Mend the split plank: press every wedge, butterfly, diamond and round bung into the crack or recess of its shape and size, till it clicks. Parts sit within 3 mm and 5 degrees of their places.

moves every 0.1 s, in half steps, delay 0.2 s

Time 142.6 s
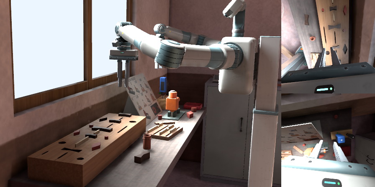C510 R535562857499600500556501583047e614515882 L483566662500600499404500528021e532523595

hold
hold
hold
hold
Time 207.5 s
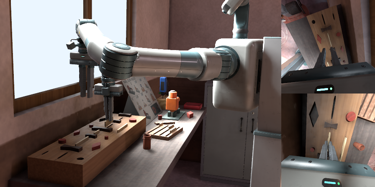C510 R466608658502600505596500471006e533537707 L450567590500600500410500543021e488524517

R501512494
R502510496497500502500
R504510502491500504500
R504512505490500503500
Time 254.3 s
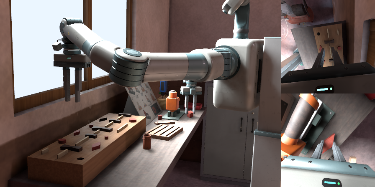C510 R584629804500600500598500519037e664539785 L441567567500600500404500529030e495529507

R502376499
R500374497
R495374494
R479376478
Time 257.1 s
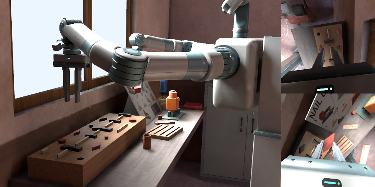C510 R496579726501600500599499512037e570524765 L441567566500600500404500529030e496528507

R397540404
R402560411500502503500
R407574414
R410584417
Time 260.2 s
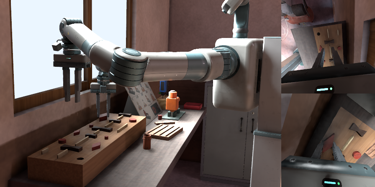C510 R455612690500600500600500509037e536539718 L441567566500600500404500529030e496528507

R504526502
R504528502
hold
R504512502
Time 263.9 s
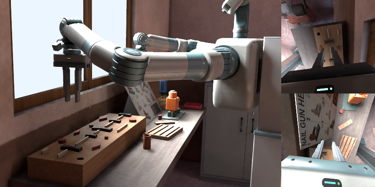C510 R503580746500600500593500464035e581523773 L441567566500600500404500529030e496528507

R579584591500522500500
R579586591500520500500
R579586591500522500500
R579588591500520500500
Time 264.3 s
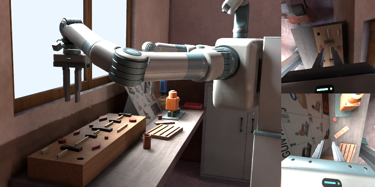C510 R516593760500600500588500453035e596530781 L441567566500600500404500529030e496528507

R575590586500520500500
R570594582500518500500
R558592566500516500500
R542588546500512500500
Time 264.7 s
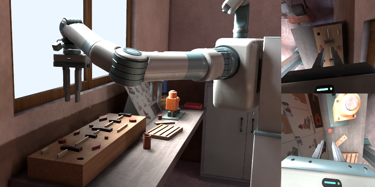C510 R528607774500600500582500443035e611537785 L441567566500600500404500529030e496528507

R525572527
R511552512
R505530504
hold
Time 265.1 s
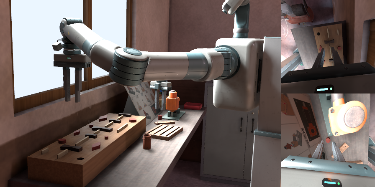C510 R534621782500600499578500438035e619543787 L441567567500600500404500529030e496528507

hold
hold
hold
hold
hold
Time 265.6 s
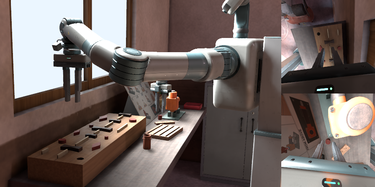C510 R534624782500600500578500438035e619545786 L441567566500600500404500529030e496528507

R500500500
hold
hold
R502498499
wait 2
R502508499
R503518498
R503530498500502500500
R502536499
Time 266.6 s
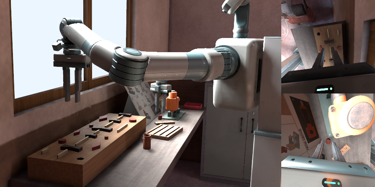C510 R534624782500600500578500438035e619545786 L441567566500600500404500529030e496528507

R503532500
R503526500
R503514500
R502506499
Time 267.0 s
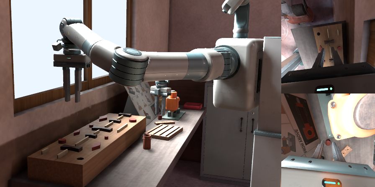C510 R534629782500600500578500437035e618548786 L441567566500600500404500529030e496528507

hold
R502500499500500500465
hold
hold
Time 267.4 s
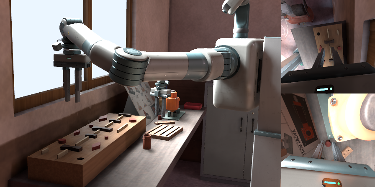C510 R534631782500600500578500437035e618549786 L441567566500600500404500529030e496528507

hold
R503496500
R503484500
R502464499
R501434487e496466505
R496406471
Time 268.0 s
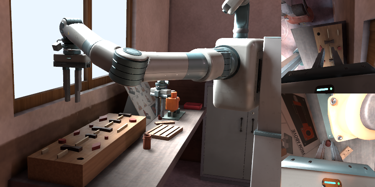C510 R534631782500600500578500437023e618548786 L441567566500600500404500529030e496528507

R495392442500502500500
R490388418
R487392398500504500500
R486402386
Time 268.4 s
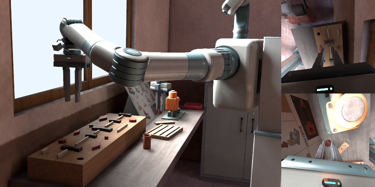C510 R533619778500600500578500437023e618542787 L441567566500600500404500529030e496528507

R485422375499504498500
R483446369499504498500
R482470367499506498500
R483486376
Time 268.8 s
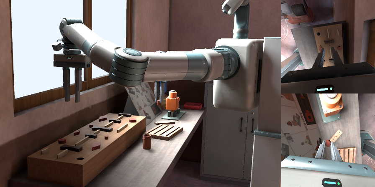C510 R531603761499600500576501435023e612537786 L441567566500600500404500529030e496528507

R488494402500504500500e440496479
R493496433
R498498464
hold
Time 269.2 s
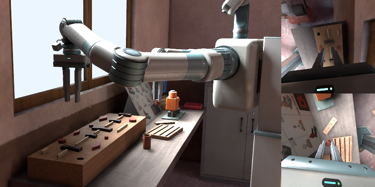C510 R527599741500600501575500433023e601536783 L441567566500600500404500529030e496528507

hold
hold
hold
B500501503
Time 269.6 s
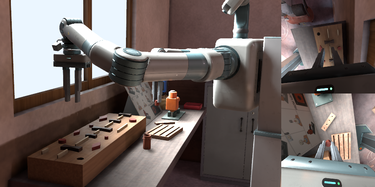C510 R527599736500600500574500433023e598535782 L441567566500600500404500529030e496528507

B499505510
B498511521
B497517532
B496522543
B495527552
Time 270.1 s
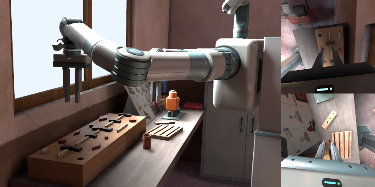C510 R523599732500600500576500435023e593535779 L442567560500600500403500526030e498528502

B494531561
B494535568
B493537574
B492539578
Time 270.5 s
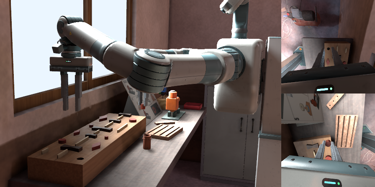C510 R504599706500600500585500447023e567535763 L449567523500600500401500511030e514528474

B491541581
B491541582
B491541581
B491539578
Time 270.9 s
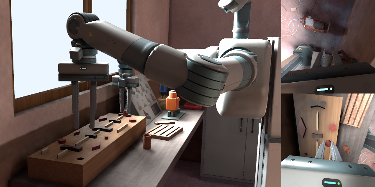C510 R483599661500600500595500468023e531535731 L471567471500600500401500489030e544528438

R502498503 B492538574
B493534569
B494531562
B495527554
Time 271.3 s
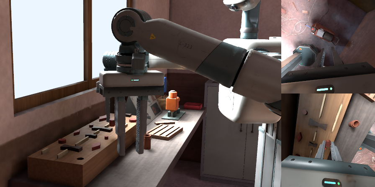C510 R473599612500600501600500490023e504535691 L504567424500600501406500466030e584528409

B496522544
B497517534
B498511523
B499506511
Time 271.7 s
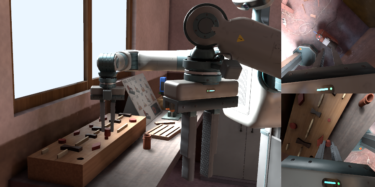C510 R473599576500600501600500506023e490535660 L534567396500600501412500452030e614528394

hold
hold
hold
hold
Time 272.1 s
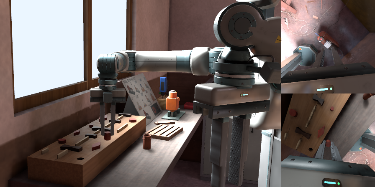C510 R473599567500600501599500510023e488535651 L543567390500600500415500448030e623528391

hold
hold
hold
hold
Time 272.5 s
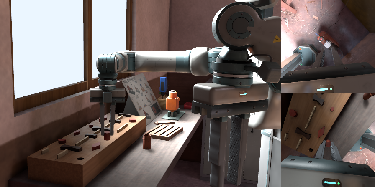C510 R473599568500600500599500510023e487535651 L542567390500600500415500448030e623528391

R495498496
R487498485
R470498465
R452498448
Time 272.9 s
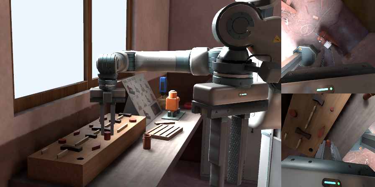C510 R473599568500600500599500510023e488535651 L542567391500600500415500448030e623528391

R435500431
R426502423
R424510420
R427522424
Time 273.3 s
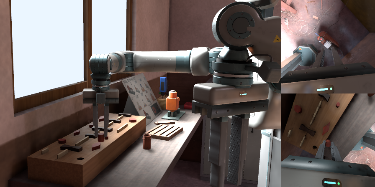C510 R467599560501600501599499510023e485535643 L542567390500600500415500448030e623528391

R441536439
R458544456
R475540476
R490530490
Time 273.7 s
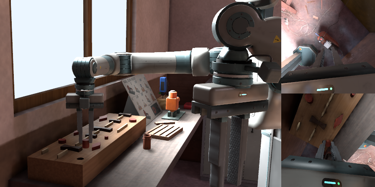C510 R455602548501600501599499510023e482537628 L542567390500600500415500448030e623528391

R497516500498502501500
R501508502
hold
hold
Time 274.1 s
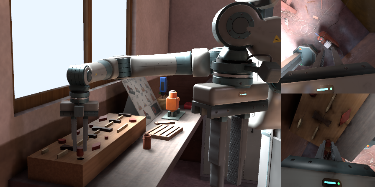C510 R451608545500600500599500510023e482540625 L542567390500600500415500448030e623528391

R501498502
hold
R501500502
R503504500
R502510499
R502516499
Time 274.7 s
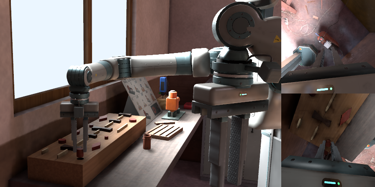C510 R451608545500600500600500510023e482540625 L542567390500600500415500448030e623528391

R503522500
R501526502
R502524503
R501520502
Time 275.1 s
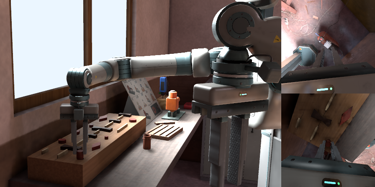C510 R451610544500600500600500510023e482541624 L542567390500600500415500448030e623528391

R501518502500500500510
R501514502499500498507
hold
hold
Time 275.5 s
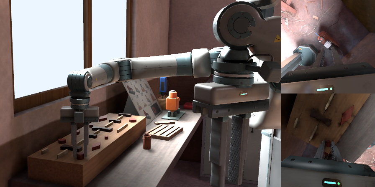C510 R452613544500600500600500510033e482543624 L543567390500600500415500448030e623528391

R502484503
R502468503
R501458504
R502462503
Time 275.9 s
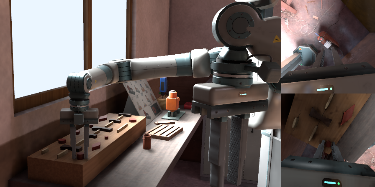C510 R452614544501600500600500510030e482543624 L542567390500600500415500448030e623528391

R502476503
hold
hold
R501496502
